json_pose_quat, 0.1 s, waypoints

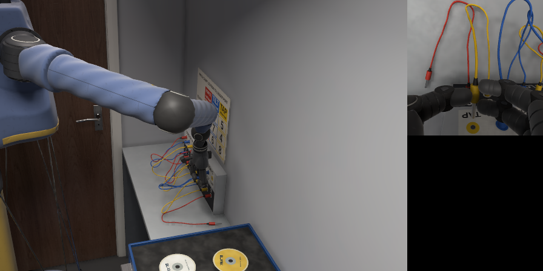R 687 -354 162, 10 15 -98, 17 97 17, 6, tips 0 -15 158, 15 13 160, -15 14 160. Base. Camera -65 -1661 1144, 45 77 -45, 88 -48 6
{"arm": {"position": [0.687, -0.354, 0.162], "rotation": [0.045, 0.089, 0.992, 0.079], "gripper": 0.006, "thumb": [0.000, -0.015, 0.158], "index": [0.015, 0.013, 0.160], "middle": [-0.015, 0.014, 0.160]}, "base": [0.000, 0.000, 0.000]}

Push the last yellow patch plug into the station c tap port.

{"arm": {"position": [0.708, -0.358, 0.164], "rotation": [0.044, 0.094, 0.992, 0.077], "gripper": 0.000, "thumb": [0.000, -0.008, 0.154], "index": [0.015, 0.009, 0.158], "middle": [-0.015, 0.006, 0.156]}}
